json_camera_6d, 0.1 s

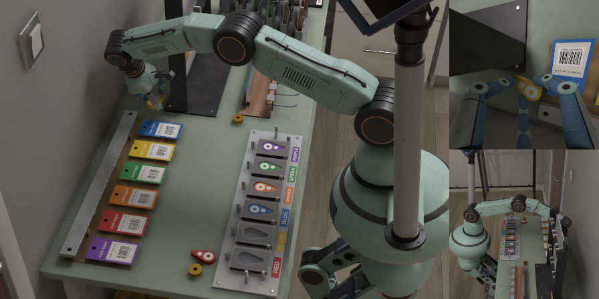R -199 -149 1987, 27 44 86, -59 78 -21, 35, tips 0 -25 145, 23 12 146, -23 12 146. Base. Camera 2121, 0 -73 -68
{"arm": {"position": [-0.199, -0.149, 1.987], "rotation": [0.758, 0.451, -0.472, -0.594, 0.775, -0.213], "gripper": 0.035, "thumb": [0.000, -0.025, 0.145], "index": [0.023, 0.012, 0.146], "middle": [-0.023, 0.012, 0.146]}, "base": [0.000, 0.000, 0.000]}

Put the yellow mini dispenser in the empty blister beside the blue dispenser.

{"arm": {"position": [-0.177, -0.118, 1.948], "rotation": [0.756, 0.450, -0.476, -0.595, 0.776, -0.212], "gripper": 0.020, "thumb": [0.000, -0.024, 0.146], "index": [0.019, 0.011, 0.145], "middle": [-0.020, 0.011, 0.145]}, "base": [0.000, 0.000, 0.000]}
